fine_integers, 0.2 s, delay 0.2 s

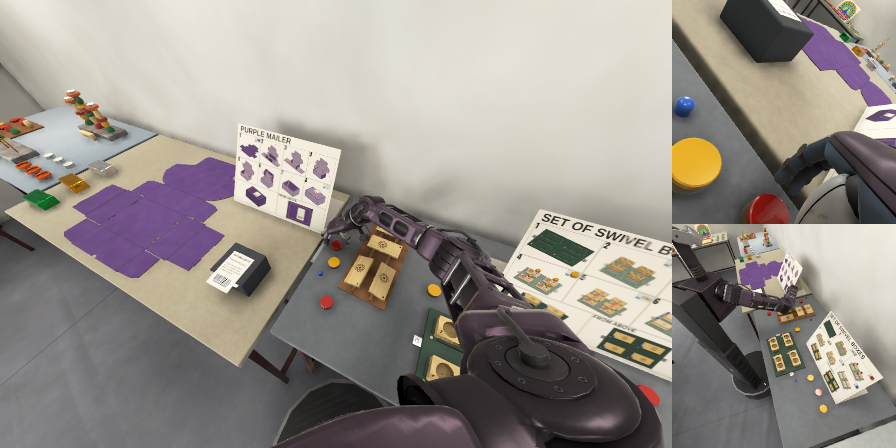R 550 -180 28, 0 0 -100, 50 87 0, 51, tips 13 7 105, 20 71 106, 5 71 105, -8 34 55, -18 33 50. Base. Camera 125 -29 646, 62 -22 -76, -33 -94 0
54990,-18033,2756,-8111,-30334,-2,5125,1261,744,10450,2016,7145,10580,512,7114,10512,-814,3423,5519,-1776,3265,4963,0,0,0

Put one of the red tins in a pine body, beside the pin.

55036,-18012,1929,-8124,-30351,-5,5102,1272,714,10451,2017,7127,10580,590,7118,10562,-818,3449,5523,-1755,3259,4965,2,1,1
